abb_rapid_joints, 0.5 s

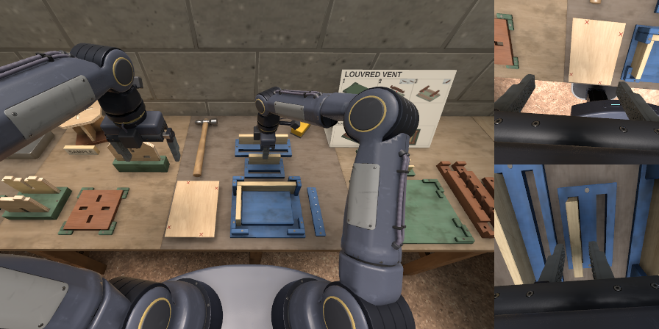R joints -8 55 14 73 -35 64 -54, 564 -67 83, 0 0 -100, -100 0 0, 32. L joints -10 4 1 101 -20 80 15, 381 232 286, 0 0 -100, 0 -100 0, 110. Torso joints 514. Base. Head 0 53. Camera 47 1 699, 60 0 -80, 0 -100 0
T_ROB_R: MoveAbsJ [-8.3,54.8,14.2,72.8,-34.5,64.3,-54.4], vmax, fine, tool0;
T_ROB_R: g_MoveTo 31.9;
T_ROB_L: MoveAbsJ [-10.0,3.9,1.2,100.7,-20.0,80.1,15.4], vmax, fine, tool0;
T_ROB_L: g_MoveTo 110.0;
Set_torso [514.3];
Set_base [0.0,0.0,0.0];
Set_head [-0.1,53.3];

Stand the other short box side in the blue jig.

T_ROB_R: MoveAbsJ [-7.7,58.0,13.1,73.7,-35.7,60.2,-53.5], vmax, fine, tool0;
Set_base [-0.1,-0.1,0.0];
